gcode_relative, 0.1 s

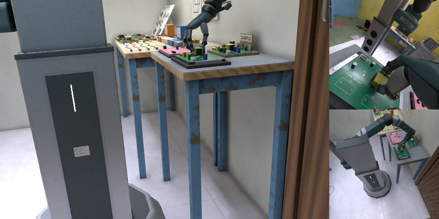R 90 -482 859, -11 2 -99, 4 100 2, 28, tips 15 25 124, 24 67 125, 7 68 125. Base. Camera -1027 -72 993, 93 -22 -31, -25 -97 -6

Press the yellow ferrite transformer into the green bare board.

G91 G1 X-0.5 Y-0.1 Z-0.5 A-0.2 B0.0 C0.0 S13.1
